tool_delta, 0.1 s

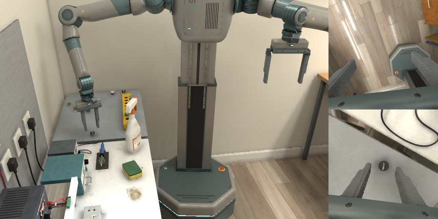R -405 890 1451, 0 100 0, -89 1 -46, 56. L 478 505 1175, 0 100 0, -100 0 4, 128. Base. Camera 948, -1 48 88, 100 1 0

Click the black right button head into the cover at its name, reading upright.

R499500505499500500500 L500500500500500500500 B500500500
